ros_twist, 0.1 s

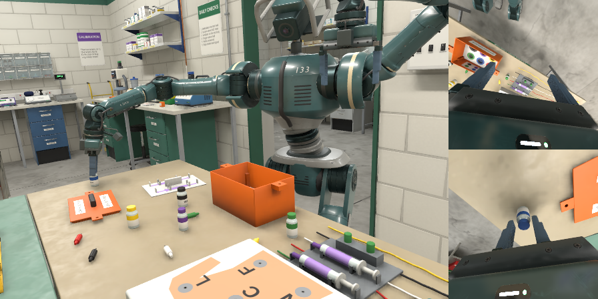R 522 -568 56, 13 -11 -99, 65 76 0, 36. L 321 265 333, 0 0 -100, 0 100 0, 110. Base. Camera 1174 509 383, -78 -58 -24, -58 81 -7

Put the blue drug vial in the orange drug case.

right_twist: {linear: {x: 0.000, y: 0.000, z: 0.000}, angular: {x: 0.00, y: 0.00, z: 0.00}}
right_gripper: {position: 0.014}
left_twist: {linear: {x: 0.000, y: 0.000, z: 0.000}, angular: {x: 0.00, y: 0.00, z: 0.00}}
left_gripper: {position: 0.110}
cmd_vel: {linear: {x: 0.000, y: 0.000}, angular: {z: 0.00}}
